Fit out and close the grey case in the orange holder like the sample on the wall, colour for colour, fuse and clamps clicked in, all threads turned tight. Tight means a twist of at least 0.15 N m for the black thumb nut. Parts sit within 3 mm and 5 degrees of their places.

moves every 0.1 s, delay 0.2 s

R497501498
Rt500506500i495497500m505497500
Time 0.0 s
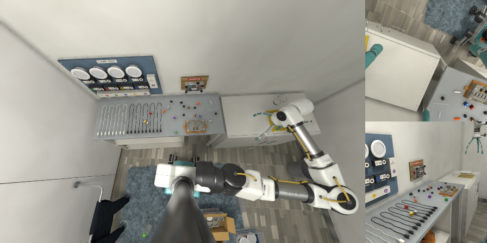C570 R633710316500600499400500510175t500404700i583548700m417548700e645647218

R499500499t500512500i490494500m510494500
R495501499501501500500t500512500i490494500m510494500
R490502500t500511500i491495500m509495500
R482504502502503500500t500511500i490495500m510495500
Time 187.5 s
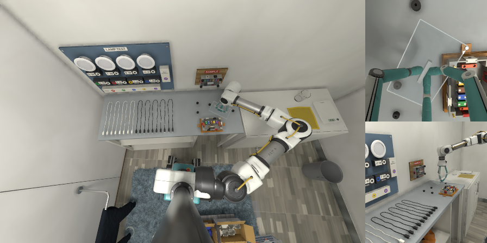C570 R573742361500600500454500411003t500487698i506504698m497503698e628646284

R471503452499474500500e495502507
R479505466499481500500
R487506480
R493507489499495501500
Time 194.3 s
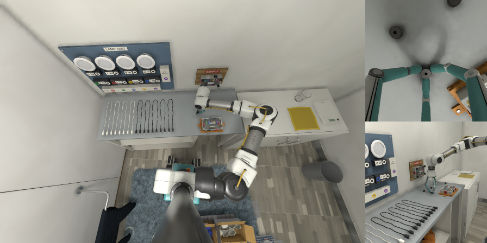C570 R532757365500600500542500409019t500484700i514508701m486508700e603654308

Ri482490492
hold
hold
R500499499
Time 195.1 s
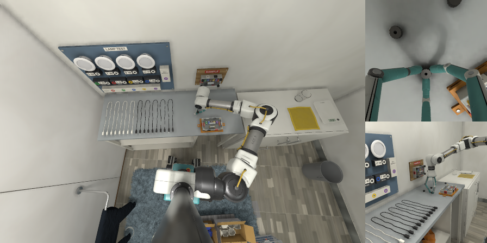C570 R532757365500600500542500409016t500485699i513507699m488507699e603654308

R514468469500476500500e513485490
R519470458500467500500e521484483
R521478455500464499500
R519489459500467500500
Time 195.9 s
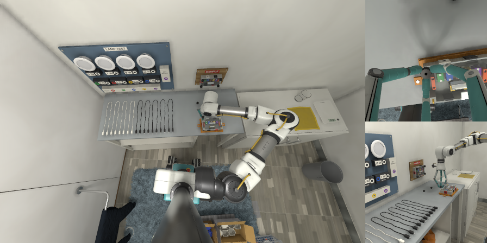C570 R541743347499600501582501443016t500485699i513507699m488507699e617646296

hold
hold
hold
R499502499
R500503499m517489493
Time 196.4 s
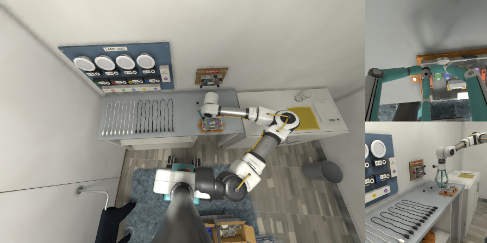C570 R541744346499600500584500446016t500485699i513507699m488507699e618646295

R500505499
R500507499
R499508498
R499507498
R499506498
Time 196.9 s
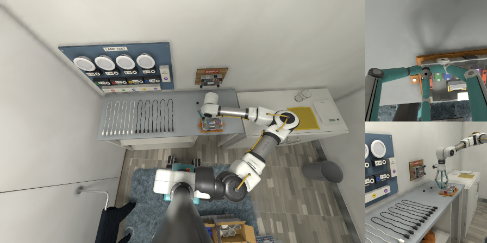C570 R541745346500600500584500446016t500485699i512507699m487507699e618647295

hold
R500503499
hold
hold
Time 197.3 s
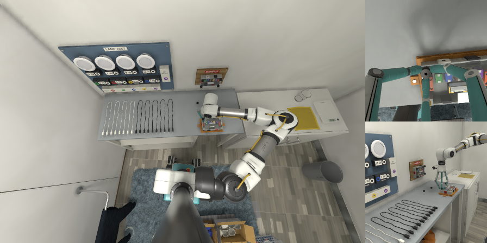C570 R541747346500600500584500446016t500485699i512507699m487507699e618648296

R500502499501524499500t500514495i481490492m519489491
R500502498500549499500t500515495i480489492m521488491e491505509
R500502498500568500500i480489491
R500502498500575500500i479489491
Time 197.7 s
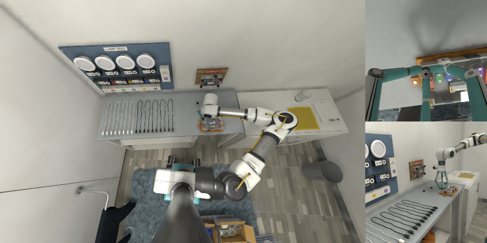C570 R541747346500600500577500436016t500485699i512507699m488507699e618648296

R500502498500577500500e491507509
R500502498500577500500
R499502498500577500500
R500502498500578500500e491508509
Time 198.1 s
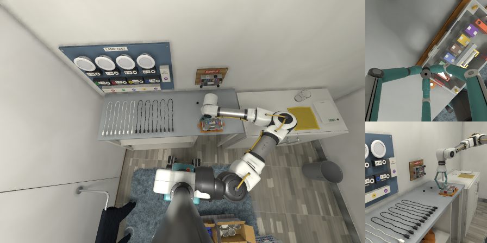C570 R541747346500600500504500400016t500485699i513506699m488507699e618649296

R500502499499578500500
R500502499499578500500m520486491
R500502499499577500500e491508509
R500502499500577500500
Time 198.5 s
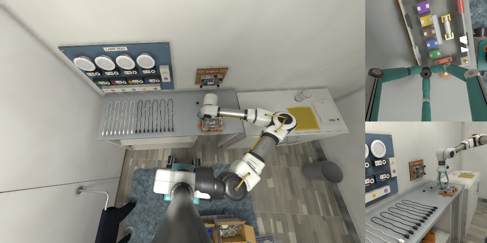C570 R541747346500600500426500433016t500485699i513506699m488507699e618650295

R500502499500578500500
R500502499500578500500e492508508
R500502499500578500500
R500502499499577500500
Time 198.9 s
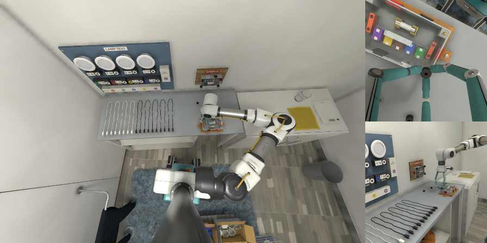C570 R541747346500600500401500515016t500485699i513506699m488507699e619652295

R500502499499577500500e492508508
R500502499500578500500
R500502498500578500500
R500502498500578500500e491508508
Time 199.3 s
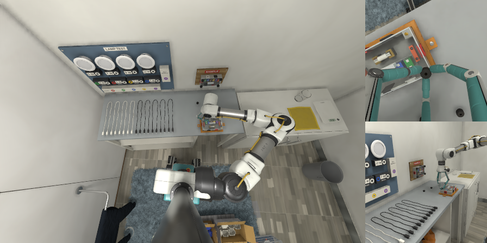C570 R541747346499600500448500585016t500485699i513506699m488507699e619654295

R500502498500577500500
R500502498500577500500
R500502498500577500500i478490491m520486491e493509507
R500502498500578500500t500511497i484493494m515490494
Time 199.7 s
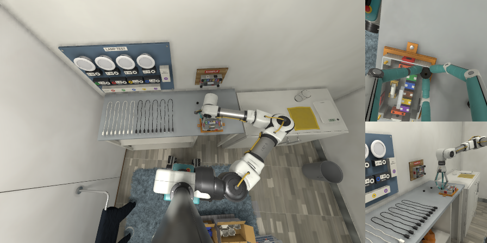C570 R541747346500600500533500594016t500485699i512506699m488507699e619655295

R500502498500578500500t500504499i494497498m505496498
R500502498500570500500t500499500i501500500m500501500e493508507
R500502498500529500500t500499500m499501500
R500502498500482500500t500498500i501501500m498501500
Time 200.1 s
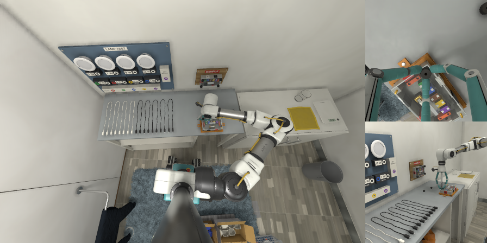C570 R541747346500600500594500535017t500485699i513507699m487507699e619657294

R499502499500445500500t500498500i501502500m498500500e490498510
R499501499500429500500
R499500499500424500500i501500500
R499500499500423500500i502500500m498501500e490497510
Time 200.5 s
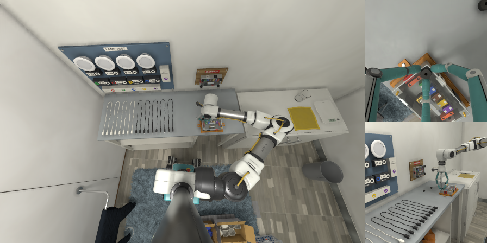C570 R541748346499600500587500550022t500482699i515509700m485508699e619658294

R500501498500423500500i501501500
R500500498500423500500
R500500498501423499500e490497510
R499500499501423500500t500499500
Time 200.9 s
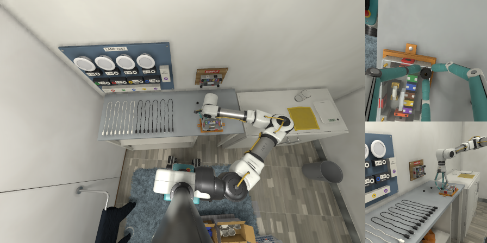C570 R541748346499600500518500598025t500482699i517509700m483509699e619656295

R499500499501422500500
R499501498500422500500e490497510
R500501498500423499500
R500501499500423499500
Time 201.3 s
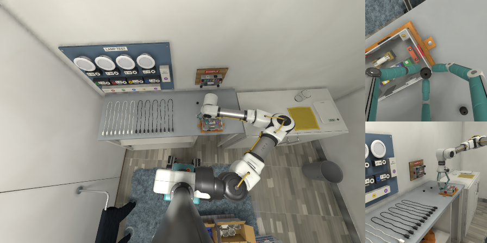C570 R541747346499600500436500577026t500481699i516509700m483509700e619654295

R500500499500423499500e490497510
R500500499500423500500
R500500498500423500500
R500501498500422500500e491498509
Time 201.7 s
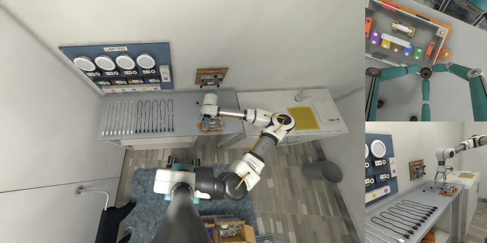C570 R541747346500600500400500500026t500481699i516509700m483509700e618652295

R500501498500422500500
R500501499501422500500
R499501499501423500500e491499509
R500501498500423500500
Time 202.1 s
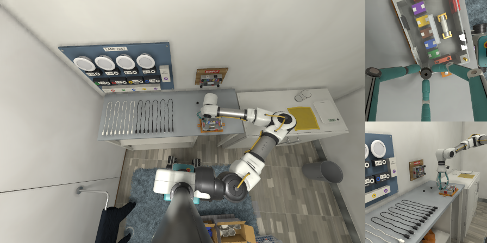C570 R541747346500600500437500423026t500481699i516509700m483509700e618651295

R500501498500423499500
R500500498500423500500t500502500i497498500m503499500e489498510
R500500498500423500500t500504500i495497500m505498500
R500500499501426500500t500504500
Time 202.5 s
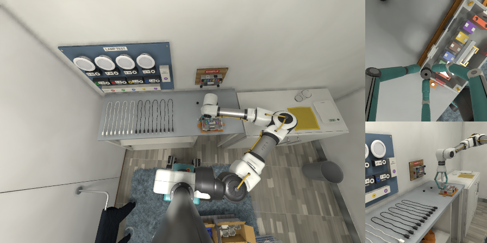C570 R541747346500600500519500402026t500481699i516509700m483509700e618649295

R499501499501447500500t500504500i499499500m504497500
R499501499500470500500t500502499i495497498m504498498
R500501498t500508497i488491495m513494495
Rt500511496i484489493m517492493
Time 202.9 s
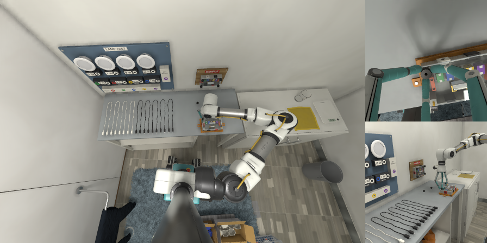C570 R541747346500600500580500440019t500484700i513509700m486507700e618648296

Rm516493494
Rt500510497
R499501498500513500500
R499501499500537500500e491503509
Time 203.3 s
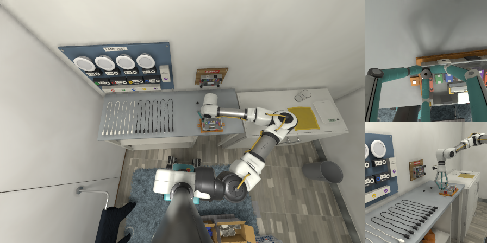C570 R541747346500600500584500445016t500485699i512508699m487507699e618648296

R500501499500558500500
R500501499500571499500
R500501499500575499500i483492493m514491494e491507509
R500501499500577499500
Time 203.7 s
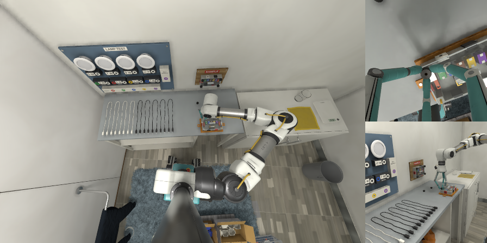C570 R541747346500600500554500416016t500485699i513506699m488508699e618648296

R500501499500578500500t500512496i481492493m516490494
R500501498500578500500i480491492m518489493e492507508
R500501498500578500500t500513495i478490491m519488492
R500501498500577499500t500514495i477489490m520488491
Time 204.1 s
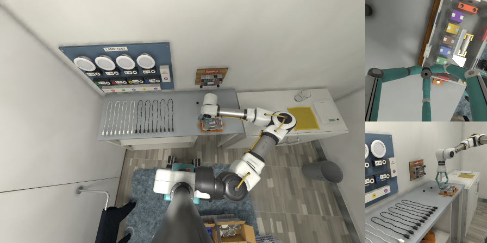C570 R541748346500600500471500404016t500485699i513507699m488508699e618650296

R500501498500577499500e491507509
R500501498500577500500
R500501499500577500500i478489491
R500501499500578500500e492508508
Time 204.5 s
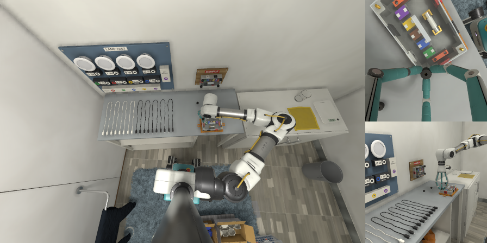C570 R541748346500600500408500461016t500486698i512507699m488508699e618651296

R500501499500578500500
R500501498500578500500
R500501498500577500500e493507507
R500501498500577500500
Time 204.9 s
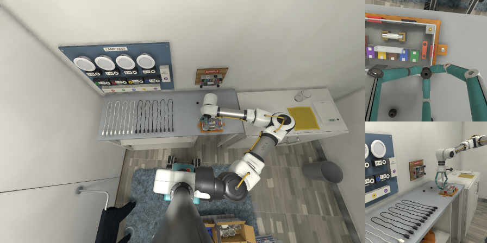C570 R541748346500600500412500547016t500486698i512507699m488508699e618653295

R500501498500577500500
R500501498500578500500e493508507
R500501498500578500500i477490491
R500501499500578500500
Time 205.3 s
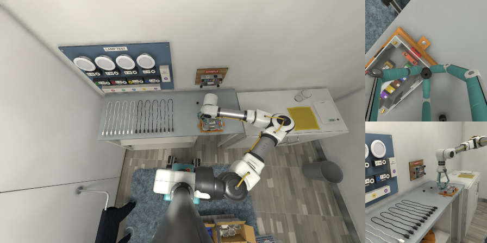C570 R541748346500600500479500598016t500486698i513507699m488508699e619655295

R500501499500577500500e492508508
R500501499500577500500
R500501498500577500500t500507498i488495496m510494496
R499501498500578500500t500501500i500500501m500501500e491509508
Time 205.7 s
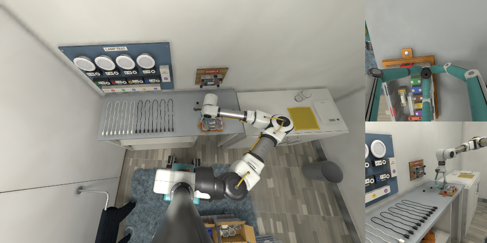C570 R541747346500600500562500578016t500486698i512507699m488507699e619656294

R500501498500552500500t500499500i501500500m499501500
R500501499500505500500t500498500i501501500m499501500
R500501499500461500500t500498500i501501499m498500500e491499509
R500501499500435500500
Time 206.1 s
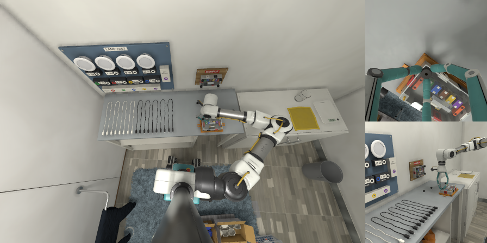C570 R541748346500600500599500516020t500484699i515507700m487509699e619658294

R499501498500426500500
R499500498500424500500e489497511
R499500499500423500500i501501500m499500500
R500500499501423500500i501501500e490495510
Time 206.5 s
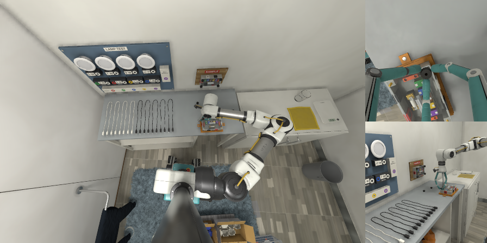C570 R541748346500600500567500574022t500483699i515509699m485509699e619657294

R500500498500423500500
R500500498500423500500t500499500
R500500499500423500500m499501500e490497510
R500501499500422500500t500498501
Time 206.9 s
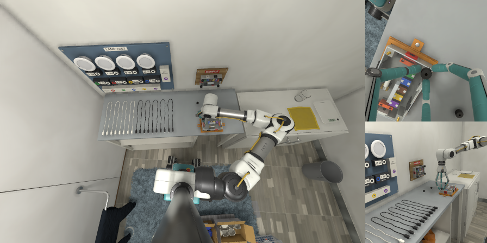C570 R541748346500600500486500599024t500483699i516509699m484509699e619655295

R500500499501422500500
R500500498501423500500e491498509
R500500498501423500500
R500500499500423499500
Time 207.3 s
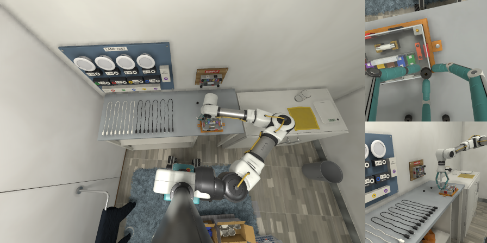C570 R541747346499600500415500552026t500480700i516510699m483510699e619653295

R499501498500423499500e489498511
R499501499500423499500
R500501498500423500500
R500500499500423500500e491498509
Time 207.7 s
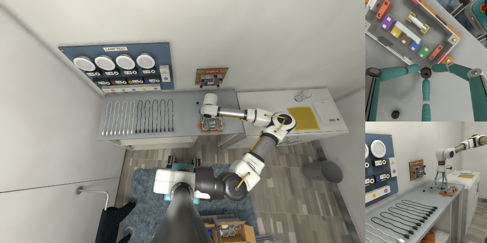C570 R541747346500600500405500468026t500480700i516510699m483510699e618652295

R500501498500423500500
R500501498500422500500
R499501498500422500500e489499510
R500500498501423500500
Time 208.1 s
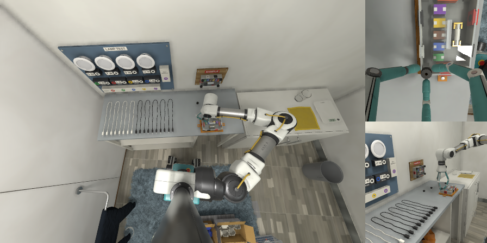C570 R541747346500600500464500407026t500480700i516510699m483510699e618650295

R500500499501423500500t500506500i496497500m504497500
R500501498501423500500e492499508
R500501499500436500500t500506500i496498500
R500501498500459500500t500502499i498499499
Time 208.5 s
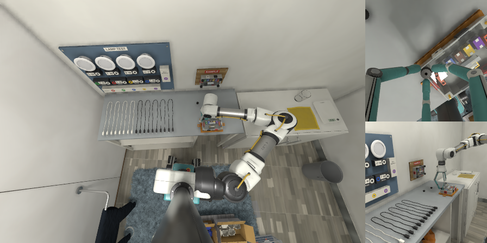C570 R541747346500600500549500413021t500483700i515508700m485509699e618649296

Rt500508497i491494497m510496497
R500501498t500514495i484489493m518492493
Rt500517493i480487491m522489490
Rt500516494
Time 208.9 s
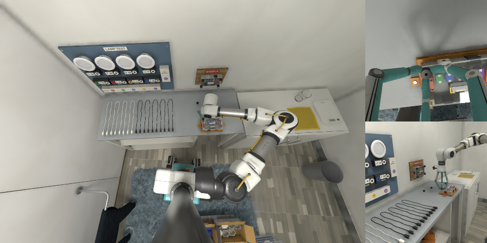C570 R541747346500600500582500443017t500485699i512508699m486507700e618647295

R500500498500504499500
R500500498500524499500
R500500498500547500500m521490492e492505508
R500501498500566500500
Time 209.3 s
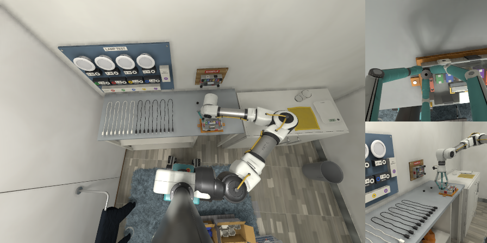C570 R541747346500600500581500442016t500486699i512507699m487507699e618647295

R500501498500574500500
R500501498500576500500e491507509
R500501498500577500500i479490492m519487492
R501500498500577500500
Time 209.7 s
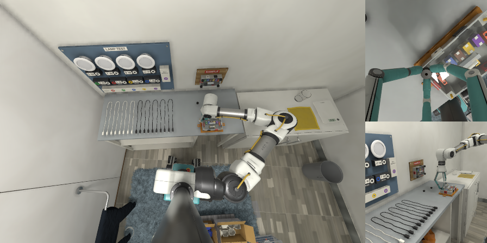C570 R541747346500600500524500403016t500486699i513506699m488509699e618649296

R500500498500577500500e492507508
R500500498500577500500
R500501498500577500500i478490491
R500501498500577500500e492508508
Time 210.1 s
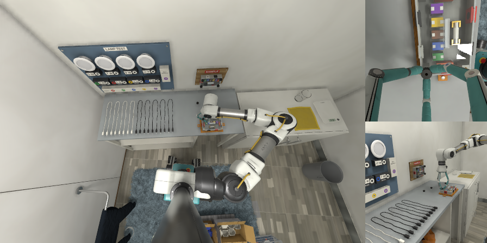C570 R541747346500600500441500419016t500487699i513507699m488508699e618650295

R500501498500577500500
R499500498500577500500
R499501499499578500500e491507509
R499501499499578500500
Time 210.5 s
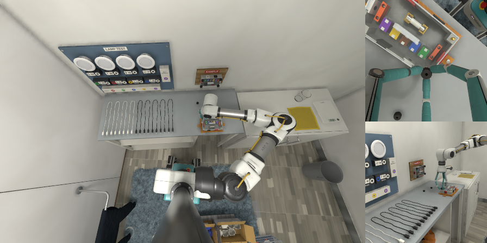C570 R541747346500600500400500493016t500487699i513507699m488508699e619652295

R500500499500577500500
R500501499500577500500e493508507
R500501499500577500500
R499501498500577500500
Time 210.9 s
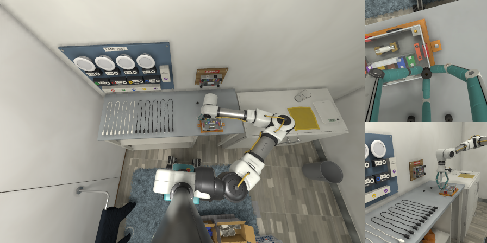C570 R541747346500600500431500573016t500487699i513507699m488508699e619653295

R499501498500577500500e492506508
R500501498500577500500
R500500499500577500500t500514495m520487491
R500501499500578500500
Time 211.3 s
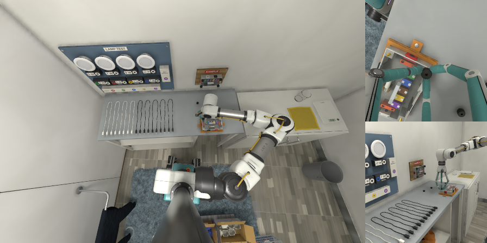C570 R541747346499600500511500599016t500487699i513507699m488508699e619655294

R500501499500578500500t500511497i483492494m515490494e492508508
R500501499500577500500t500504499i494497498m505497498
R500500499500569500500t500499500i501500500m500501500
R500501498500529500500i501501500m499501500
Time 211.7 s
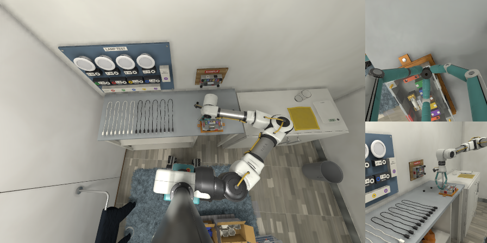C570 R541747346500600500584500554016t500486699i513507699m487508699e619657294

R500501498500482500500t500499500i501501500m498501500e492501508
R500501498500446500500t500498500i501502500
R500501498500430499500
R500501498500425500500e490496510
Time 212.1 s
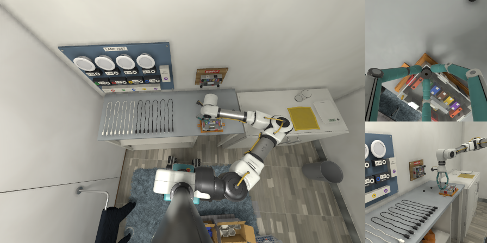C570 R541747346499600500595500532021t500484699i515508700m486509699e619658294

R500500499500423500500
R500500499500423500500i501500500m499500500
R500501498500423500500t500499500e490497510
R500501498500423500500m499500500
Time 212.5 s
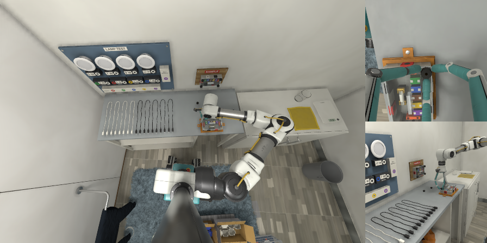C570 R541747346499600500539500592023t500482699i516509700m485510699e619656294

R499500499500423500500t500499500m499500500
R499500499500423500500t500499500e489497511
R499500499500423500500
R500500498501423500500
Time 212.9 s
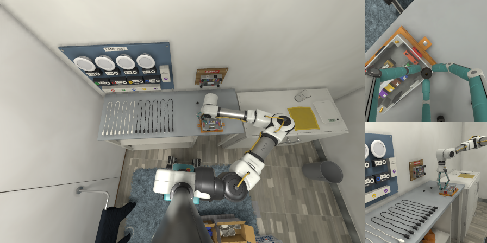C570 R541747346499600500455500589025t500481699i516509700m484510699e619654295

R500500498501423500500e491497509
R500501498501423500500
R500501499500423499500
R500501499500423499500e490499510
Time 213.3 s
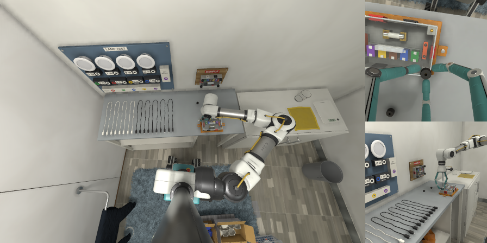C570 R541747346499600500403499522026t500481699i516509700m483510699e619653295

R500500499500423500500
R500500498500423500500e492498508
R500501498500423500500
R500501498501423500500e489498510
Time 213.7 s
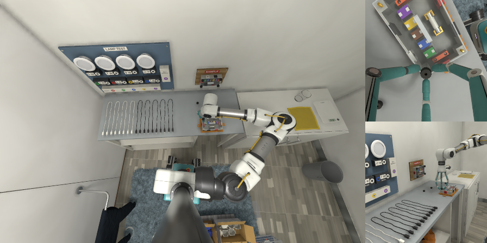C570 R541747346500600500420500440026t500481699i516509700m483510699e618651295

R499501498501423500500
R500501498501423500500
R500501498500423500500e491499509
R500501499500423500500
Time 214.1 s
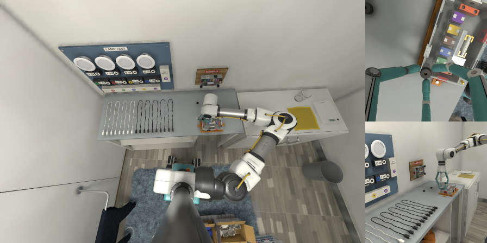C570 R541747346500600500495500400026t500481699i516509700m483510699e618650296

R499500499500427500500
R499500499500447500500
hold
R500501498
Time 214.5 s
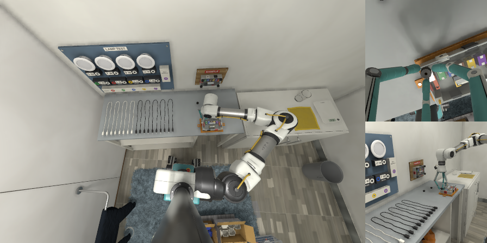C570 R541747346500600500572500430026t500481699i516509700m483510699e618648295

hold
hold
hold
Rt500504500i495497500m504498500
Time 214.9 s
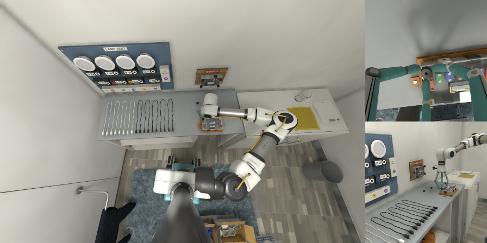C570 R541747346500600500582500443026t500481699i516509700m483510699e618648296

R500501499501503500500
R500501499501507499500t500504500i495497500m504498500
R500501498500515499500t500499500i500500499m504497500e491501509
R499501498500533500500t500505499i492496497m506496498
R499501499500552500500t500514495i482490492m516490493
